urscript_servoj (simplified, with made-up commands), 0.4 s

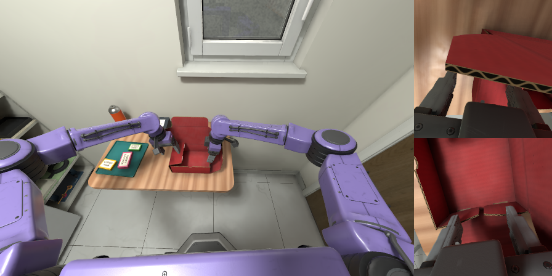R joints 86 27 79 89 -67 -80 -1, 519 -35 74, 2 18 -98, 100 -8 1, 66. L joints 98 43 67 94 -58 -73 63, 533 164 89, 2 -20 -98, -7 -98 20, 74. Torso joints 720. Base. Camera 124 -3 673, 64 -3 -77, -4 -100 0
right: servoj([1.5036, 0.4665, 1.3812, 1.5514, -1.1624, -1.3895, -0.0183])
right: rq_move(76)
left: servoj([1.7067, 0.7552, 1.1617, 1.6420, -1.0039, -1.2815, 1.0915])
left: rq_move(54)
set_torso([0.720])
set_base([0.000, 0.000, 0.0000])

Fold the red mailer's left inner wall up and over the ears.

right: servoj([1.4851, 0.4545, 1.3741, 1.5252, -1.1651, -1.3858, -0.0332])
right: rq_move(74)
left: servoj([1.6573, 0.7523, 1.0532, 1.8834, -1.9248, -1.0485, 1.6436])
set_torso([0.721])
set_base([0.000, 0.000, 0.0002])
